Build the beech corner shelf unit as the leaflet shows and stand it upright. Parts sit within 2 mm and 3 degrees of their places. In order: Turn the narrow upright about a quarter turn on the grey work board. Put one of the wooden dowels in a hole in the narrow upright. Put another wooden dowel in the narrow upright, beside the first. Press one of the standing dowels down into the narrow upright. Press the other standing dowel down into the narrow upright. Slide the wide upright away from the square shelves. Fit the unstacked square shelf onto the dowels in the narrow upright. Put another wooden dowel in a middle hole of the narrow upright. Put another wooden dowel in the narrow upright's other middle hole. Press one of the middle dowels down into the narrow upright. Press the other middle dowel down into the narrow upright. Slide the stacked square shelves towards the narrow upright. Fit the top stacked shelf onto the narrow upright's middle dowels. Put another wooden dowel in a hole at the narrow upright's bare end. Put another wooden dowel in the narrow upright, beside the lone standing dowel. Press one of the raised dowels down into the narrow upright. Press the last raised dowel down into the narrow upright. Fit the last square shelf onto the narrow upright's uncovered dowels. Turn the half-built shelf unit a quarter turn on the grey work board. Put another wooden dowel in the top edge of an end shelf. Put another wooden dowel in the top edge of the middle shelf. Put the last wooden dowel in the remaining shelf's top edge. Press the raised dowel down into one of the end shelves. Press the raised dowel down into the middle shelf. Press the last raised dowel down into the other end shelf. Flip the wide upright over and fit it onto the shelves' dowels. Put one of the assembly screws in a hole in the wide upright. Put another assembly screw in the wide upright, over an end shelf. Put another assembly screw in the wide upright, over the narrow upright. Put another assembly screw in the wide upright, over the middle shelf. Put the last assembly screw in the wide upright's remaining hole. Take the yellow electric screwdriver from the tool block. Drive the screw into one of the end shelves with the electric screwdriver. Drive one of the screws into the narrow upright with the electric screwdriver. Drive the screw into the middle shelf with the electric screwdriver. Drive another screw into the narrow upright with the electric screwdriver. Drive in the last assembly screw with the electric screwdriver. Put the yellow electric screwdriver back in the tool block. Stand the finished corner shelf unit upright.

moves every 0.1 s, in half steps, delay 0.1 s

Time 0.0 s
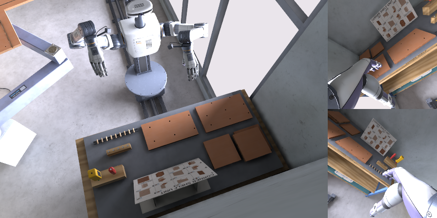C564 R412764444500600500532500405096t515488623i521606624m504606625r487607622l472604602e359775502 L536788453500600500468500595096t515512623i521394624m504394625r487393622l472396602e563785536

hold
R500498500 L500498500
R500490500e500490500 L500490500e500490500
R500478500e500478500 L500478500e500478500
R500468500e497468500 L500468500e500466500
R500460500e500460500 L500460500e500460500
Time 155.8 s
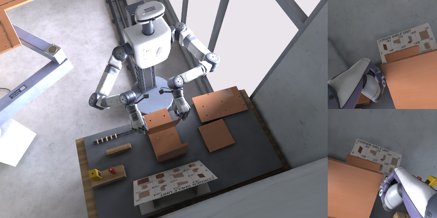C564 R476802359541586470512463408000t521544580i517546624m507544574r490541566l477539560e393823418 L522802376490586450447538576000t521456580i517451625m506456574r490460566l478461560e575790473

R517502500 L482500493i501508497
R517502497 L482500490i501508497
R518504499 L483500488
R518502499 L485498490
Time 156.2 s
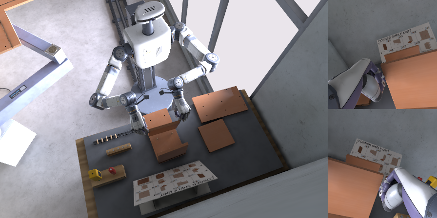C564 R477802357541586470512463408000t521543580i518545623m507544574r490541566l477539560e394823417 L523802374491586450447538576000t521456580i517450625m506456574r490460566l478461560e574791472

R518502496i501495498 L485500490
R520502495 L483500488i502510496
R520504495 L485500487i502510496
R518504496i501496498 L485500487i502511496
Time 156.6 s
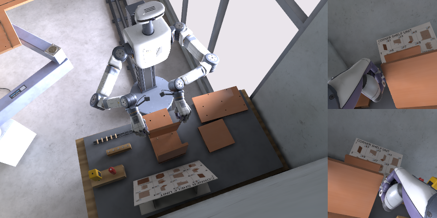C564 R478803355540586470512463408000t521543580i518545624m507544574r490541566l477539560e395823417 L524803372491586450447538576000t521456580i517451625m506456574r490460566l478461560e574791472

R518502496 L483500488
R518502496 L483498488
R518502496i501497498 L483498488
R518502496 L483498488
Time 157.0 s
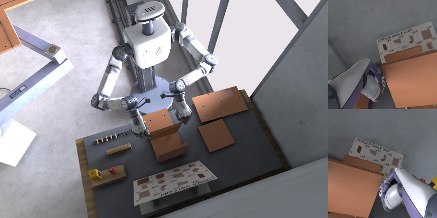C564 R479803352541586470512463408000t521543580i518545624m507544574r490541566l477539560e396823416 L525803370490586450447538576000t521456580i517453624m506456574r490460566l478461560e573791471

R520500497i500498499 L482500490
R520500500 L482498493
R518500502i500499499 L482498493
Ri500499499 Li501507497
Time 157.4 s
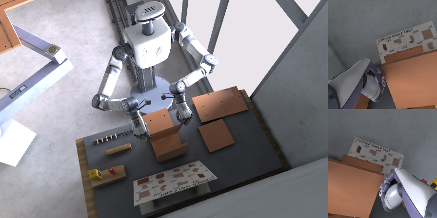C564 R480804350541586470512463408000t521543580i517546624m507544574r490541566l477539560e398823416 L525804368490586450447538576000t521456580i517454624m506456574r490460566l478461560e572791471

R514500506i500500499 L480498497
R515500507i500501500
Ri500501500
Ri500501500
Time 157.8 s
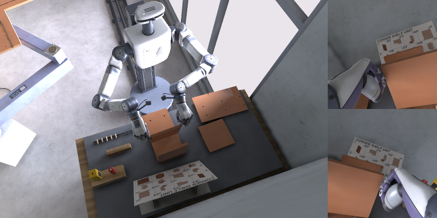C564 R480804350541586470512463408000t521544580i517549625m507544574r490541566l477539560e398823416 L525804367490586450447538576000t521456580i518455624m506456574r490460566l478461560e572792470

Ri500501500
hold
hold
R514500512 L482496501
